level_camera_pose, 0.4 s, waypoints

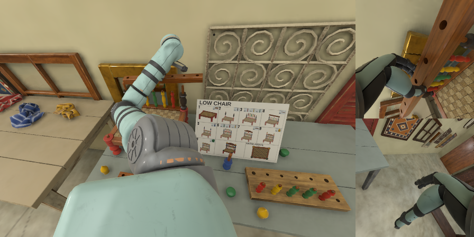R 534 311 -218, 0 100 0, 99 1 15, 81, tips 13 -10 103, 18 89 104, 3 90 105. L -101 341 654, -47 88 2, -4 0 -100, 30, tips 13 -18 104, 20 -60 105, 5 -61 106. Base. Head 81 43. Camera 711, -5 69 72, 100 7 0
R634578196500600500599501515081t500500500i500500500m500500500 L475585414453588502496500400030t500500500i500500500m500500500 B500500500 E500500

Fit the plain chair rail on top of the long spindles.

R634578195499600500599501515081 L475585413453588502496500400015t499483496i499509498m500509497 B469507505
